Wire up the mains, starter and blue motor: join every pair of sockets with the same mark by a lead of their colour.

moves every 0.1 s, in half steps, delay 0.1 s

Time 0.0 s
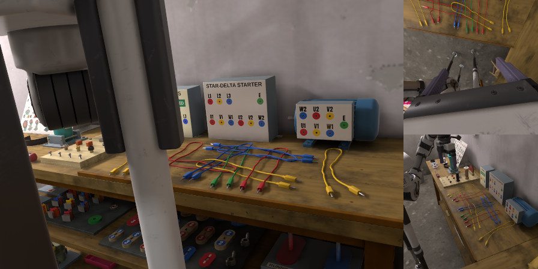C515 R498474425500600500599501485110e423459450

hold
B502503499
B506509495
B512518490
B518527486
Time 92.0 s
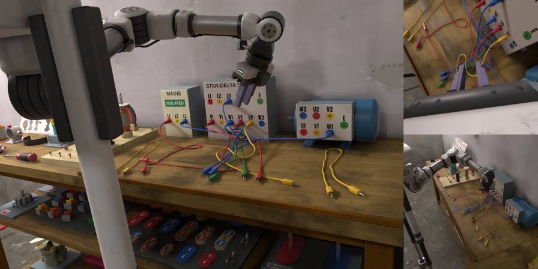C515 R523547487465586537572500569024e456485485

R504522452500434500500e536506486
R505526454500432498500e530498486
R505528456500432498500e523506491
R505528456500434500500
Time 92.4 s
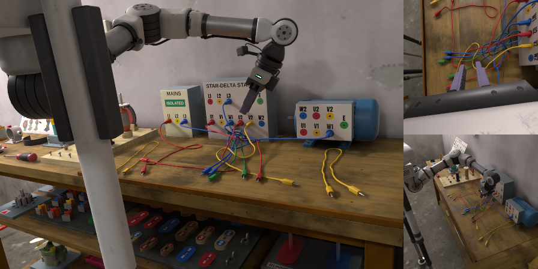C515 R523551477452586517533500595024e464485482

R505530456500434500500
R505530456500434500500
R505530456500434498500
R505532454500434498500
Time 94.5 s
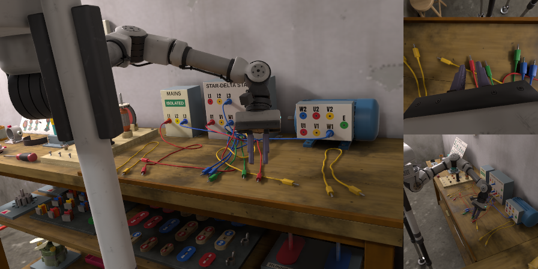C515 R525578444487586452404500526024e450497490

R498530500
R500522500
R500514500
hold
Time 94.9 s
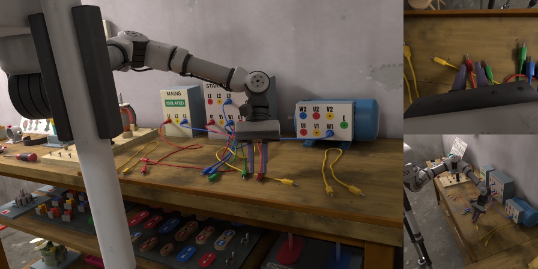C515 R525584445487586452404500526020e450500491

hold
R500500500500500500481
hold
hold
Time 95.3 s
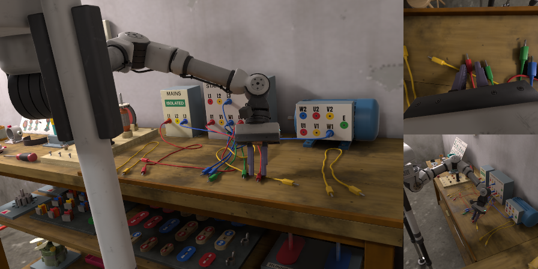C515 R525585444486586451404500527020e450501491

hold
hold
hold
R500498500500502500500
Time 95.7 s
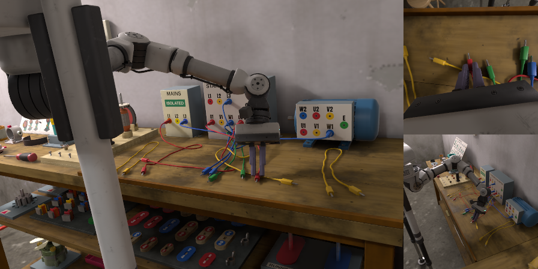C515 R525585444487586451404500527010e450501491

R500484500500506500500
R500468500500512500500
R500460500500520500500
R500462500500526500500
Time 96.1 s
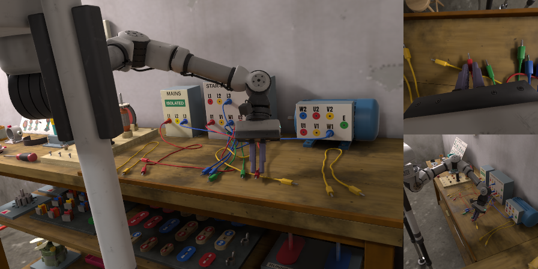C515 R525582445485586452405500531010e451500491

R500464500500530500500
R500468500500528500500
R500480500500518500500
hold
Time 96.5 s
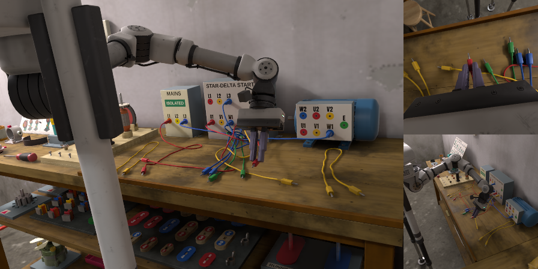C515 R525574445475587457413500550010e455496489

hold
hold
R505490505500516500500
R510478510500536500500
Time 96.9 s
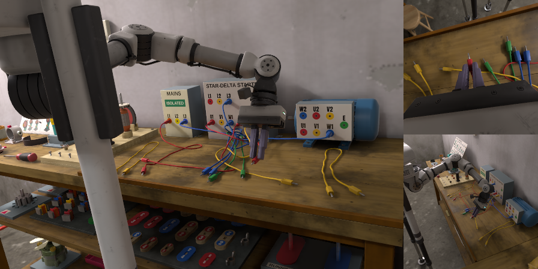C515 R525574445474587457414500551010e455496489

R518472517500550500500
R520472520502558500500
R523474524502564500500
R526476525500568500500
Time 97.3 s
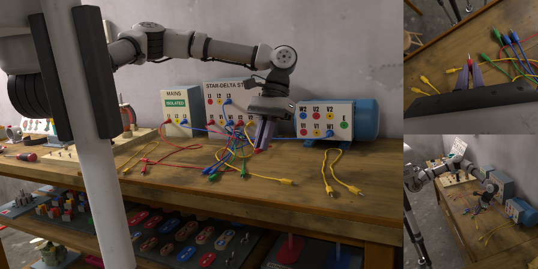C515 R529567449459587472443500582010e467496484

R526480527500568500500
R526482529502568500500
R528484529502570500500
R528486529500570500500e540478465
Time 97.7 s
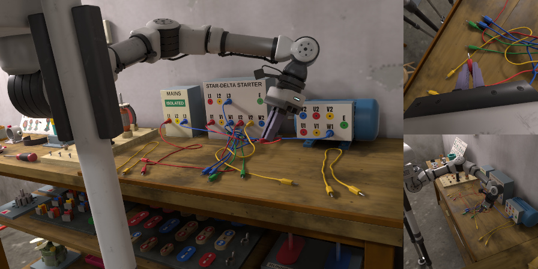C515 R534564454451587491482500598010e474495479

R528490529500570500500e532466465
R531490530500568498500e523472473
R531490530500568498500
R531492530500568500500
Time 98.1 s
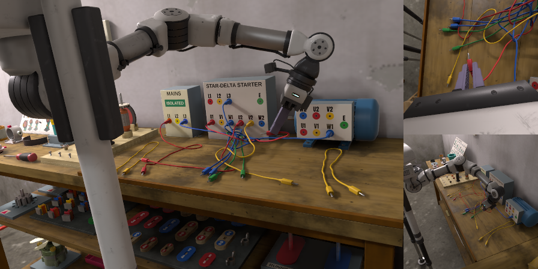C515 R541562461454587517536500593010e482490472

R531494530500570500500
R531496530500570500500
R529498531500570498500
R529500531500568498500e482492512
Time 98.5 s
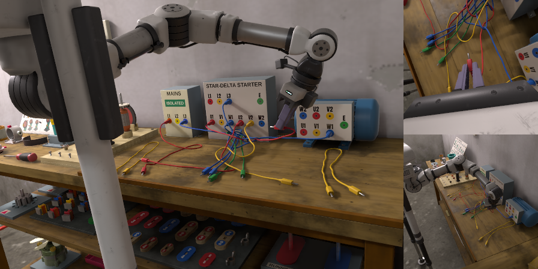C515 R546561467466587535572501569010e482489471

R529502531500568500500e477498517
R528506529500570500500e475500519
R528508527500570500500
R528512527500568500500
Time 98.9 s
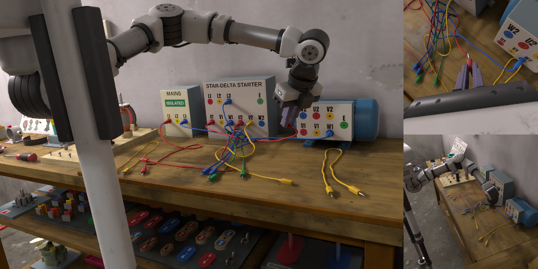C515 R553562473489587548598500521010e477487475

R526518527500568500500
R524526526498568500500
R521532522498566500500
R519536521500560500500
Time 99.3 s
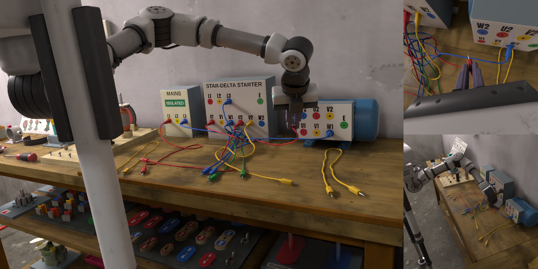C515 R558567478512588546597500474010e469489480

R513540516500550500500
R508540511500540500500
R503526505500524500500
hold
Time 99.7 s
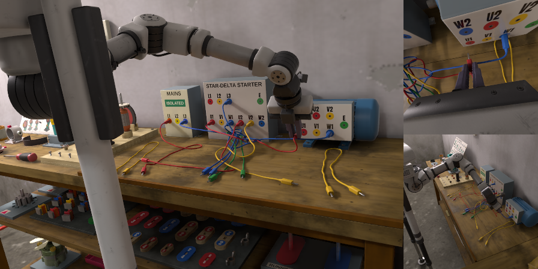C515 R560574481524588541586501448010e465492483

hold
R509498504
R518498510500498498500
R521498514
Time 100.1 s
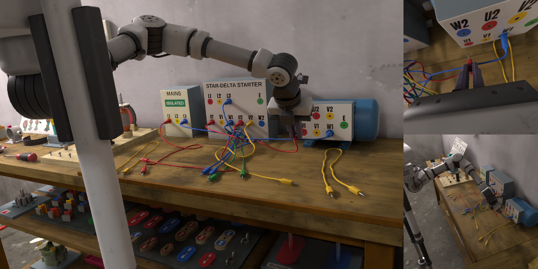C515 R561574481525588541585500447010e465492484

R515498513
R510498510502500500500
R506500509
R506500509
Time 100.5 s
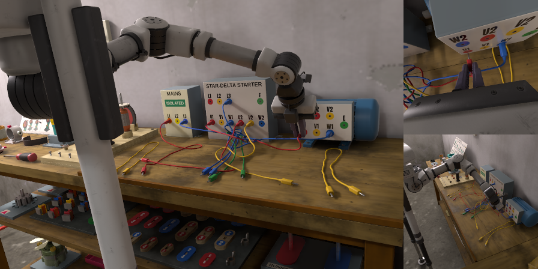C515 R564573484526587542585500448010e467493483

R504500511
R506500511
R506502511
hold
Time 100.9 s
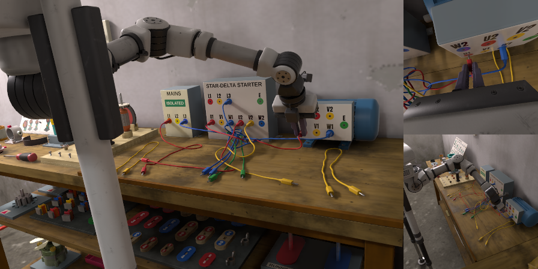C515 R565573486526587542585500448010e467494483

R503502505
hold
hold
R503502505
R506502511
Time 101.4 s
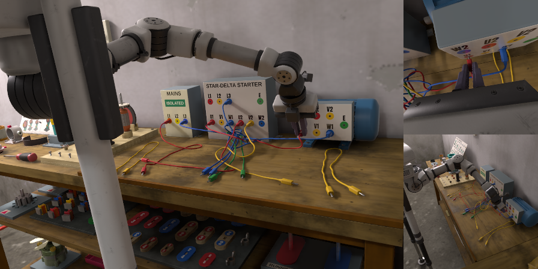C515 R565573486526587542585500448010e467494483

R509502516502500500500
R512502520
R513504524504500497500
R513504526
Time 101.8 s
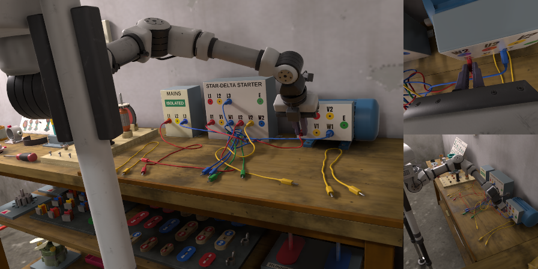C515 R566573487525587542585501448010e468495483

R513504526
hold
R509504516
R504502509502500498500
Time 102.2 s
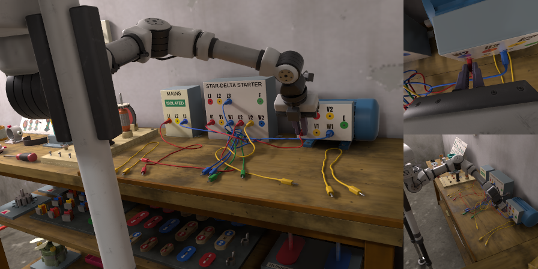C515 R566573487525588542585501448010e468495483

R504502507
hold
hold
R504502509502500498514
hold
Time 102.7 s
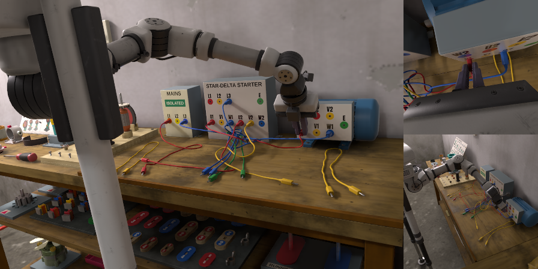C515 R566573487525587542585500448010e468494483

hold
hold
hold
hold
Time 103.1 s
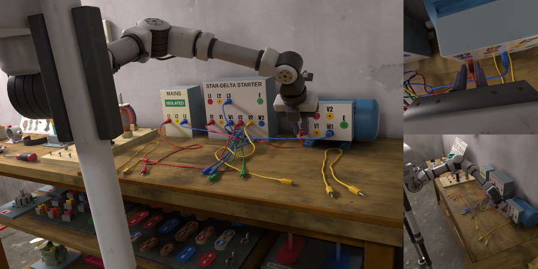C515 R567574489526587542585500448024e468495483

R496492493500492500500
R489478486500478500500
R481468479500464500500
R473464477500452500500
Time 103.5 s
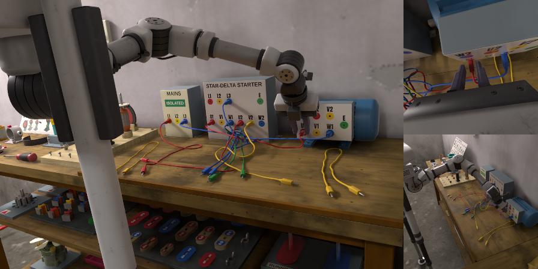C515 R566572487523587544588500453024e468493482

R464466475500444500500
R458470476500438500500
R452476477500434500500
R450484477500434500500
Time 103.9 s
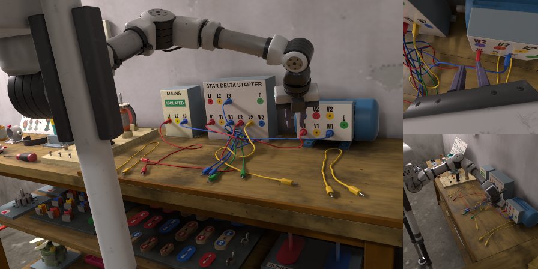C515 R558564482503587549600500495024e473488478

R447488480500434500500
R445492481500434500500
R443496481500434500500
R443498483500436502500
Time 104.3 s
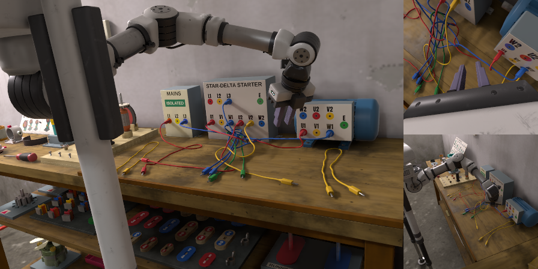C515 R548562479483587546593499536024e474488477

R442500485498436502500
R440504486498434500500
R438506486500434500500
R438508486500434500500
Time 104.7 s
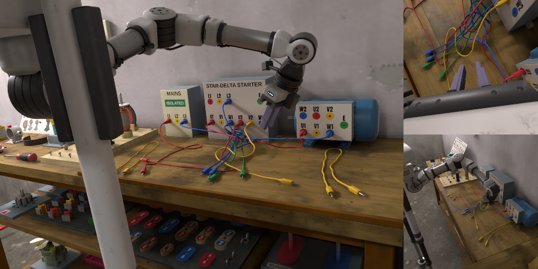C515 R536562475464587533568500573024e473489478

R440508484500434500500
R440510486500434500500
R438512486500436500500
R438512486500436500500
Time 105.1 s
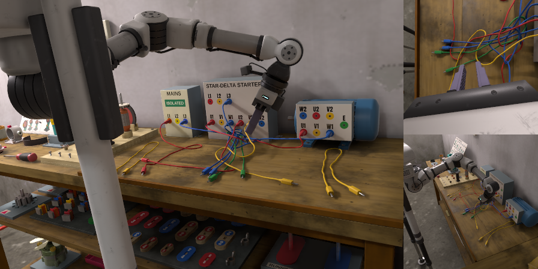C515 R524564472453587514528500596024e466490482

R440514486500434500500
R440516486498434500500
R440520486498434500500e431500522
R440522486500434500500e426496519
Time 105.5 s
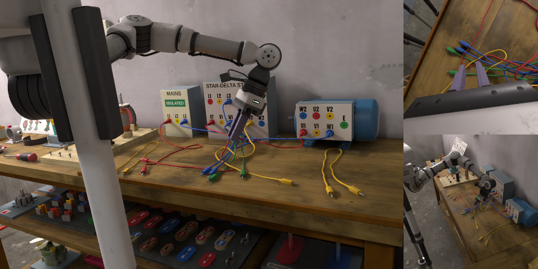C515 R509567469452587488476500597024e450491489

R444524487500438502500e426496515
R448528486498442500500
R454528487498448500500
R463528489500458500500
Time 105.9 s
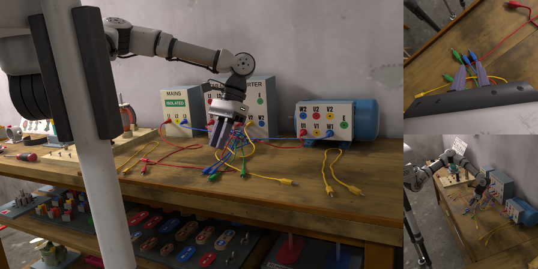C515 R498572466461587468437500578024e435491492

R476522493500472500500
R489512498500486500500
hold
R500500500
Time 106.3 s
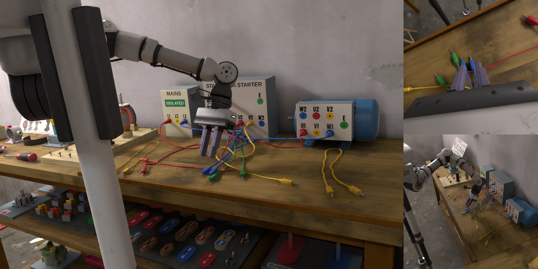C515 R494576465467586462425500566024e430491492

hold
R498508500504496497496
R494524501511488492500
R492536502513488491500
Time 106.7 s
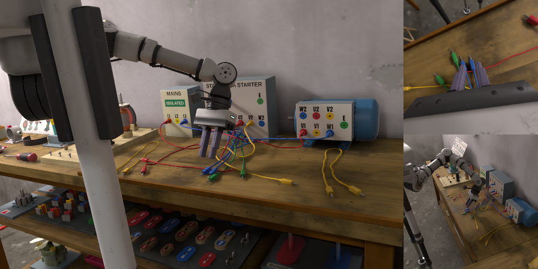C515 R494577465469588463423500564024e429491492

R494538501507492494500
R498532502
R500522502
R500512500
